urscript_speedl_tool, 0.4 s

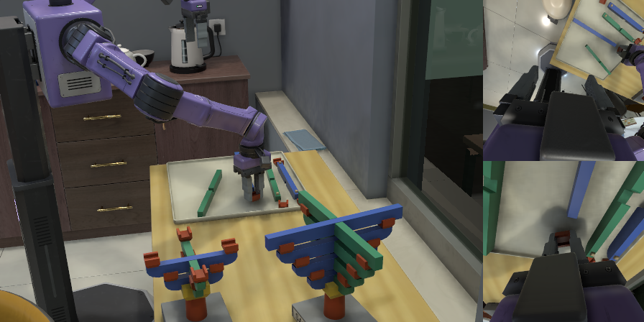R 3 744 1530, 0 100 1, 84 0 54, 26. L -152 370 1834, 0 100 0, 41 0 -91, 94. Base. Camera 772, -2 39 92, 100 4 0

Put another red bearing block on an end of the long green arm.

speedl(in_tool([0.079, 0.085, -0.101, 0.00, 0.00, -0.61]), a=5) # right
rq_move(255) # right
speedl(in_tool([0.000, 0.000, 0.000, 0.00, 0.00, 0.00]), a=5) # left
rq_move(0) # left
set_base([0.000, 0.000, 0.000])
